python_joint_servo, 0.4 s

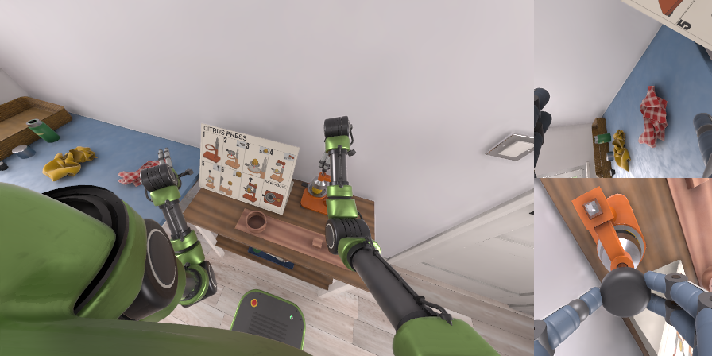R joints -17 42 78 -23 -89 -146, 710 -67 317, -3 2 -100, -92 38 3, 34, tips 0 -25 144, 12 26 146, -12 27 146. L joints 43 2 131 0 -103 0, 460 567 340, 70 63 -34, -25 -23 -94, 126, tips 0 75 145, 12 -74 147, -12 -74 147. Torso joints 789. Base. Camera 106 25 911, 58 19 -79, 31 -95 0
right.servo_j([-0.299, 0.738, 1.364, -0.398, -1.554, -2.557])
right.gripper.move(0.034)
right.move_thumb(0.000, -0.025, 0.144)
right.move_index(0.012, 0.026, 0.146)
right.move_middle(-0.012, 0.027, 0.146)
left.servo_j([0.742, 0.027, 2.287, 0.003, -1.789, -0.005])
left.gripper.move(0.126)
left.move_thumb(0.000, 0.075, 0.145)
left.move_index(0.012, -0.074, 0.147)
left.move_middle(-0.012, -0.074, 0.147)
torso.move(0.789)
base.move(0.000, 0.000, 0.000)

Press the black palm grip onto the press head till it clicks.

right.servo_j([-0.300, 0.725, 1.354, -0.398, -1.536, -2.548])
right.gripper.move(0.020)
right.move_thumb(0.000, 0.003, 0.133)
right.move_index(0.012, 0.000, 0.136)
right.move_middle(-0.012, 0.000, 0.136)
left.servo_j([0.738, 0.029, 2.285, 0.000, -1.790, -0.003])
